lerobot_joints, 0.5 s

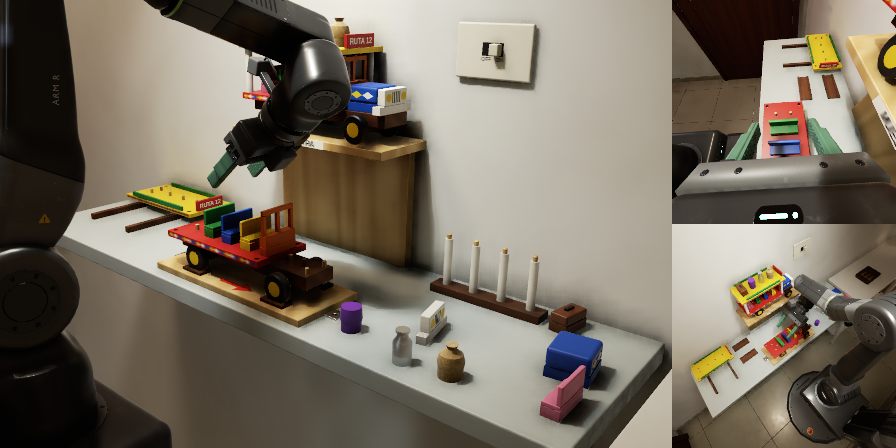R joints 15 17 94 47 86 -116, 418 24 969, 1 75 -67, 100 -1 2, 69. Torso joints 334. Base. Camera -253 -732 1222, 73 61 -32, 64 -77 1
{"j1.pos": 15.2, "j2.pos": 17.2, "j3.pos": 94.0, "j4.pos": 46.5, "j5.pos": 85.9, "j6.pos": -116.2, "grip.pos": 63, "t1.pos": 333.7, "forward.pos": 0.0, "left.pos": 0.0, "turn_left.pos": 0.0}

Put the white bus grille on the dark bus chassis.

{"j1.pos": 22.3, "j2.pos": 19.9, "j3.pos": 86.1, "j4.pos": 28.3, "j5.pos": 86.7, "j6.pos": -121.1, "grip.pos": 60, "t1.pos": 333.6, "forward.pos": 0.1, "left.pos": -0.1, "turn_left.pos": 0.0}
